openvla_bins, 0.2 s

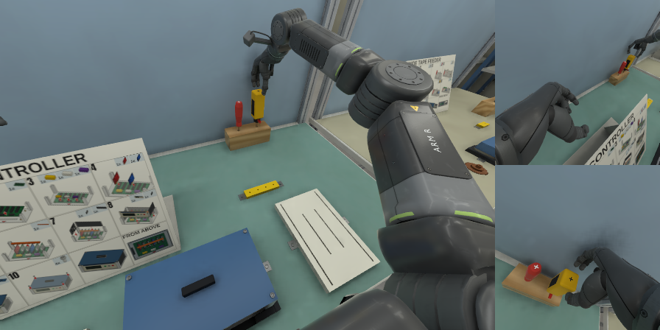R 46 -289 663, -5 69 72, -34 -69 64, 57, tips 15 11 124, 24 83 126, 6 83 125, -10 40 66, -22 39 59. L -494 -67 328, 62 53 57, 5 70 -71, 30, tips 15 -15 124, 15 -78 126, 6 -44 74, -10 -40 66, -22 -38 59. Base. Camera 501, 2 -71 -70

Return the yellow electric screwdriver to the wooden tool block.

128 120 109 128 128 128 150 128 128 128 128 128 128 128 128 128 128 128 128 128 128 128 128 128 128 128 128 128 81 128 128 128 128 128 128 128 128 128 128 128 128 128 128 128 128 128 128
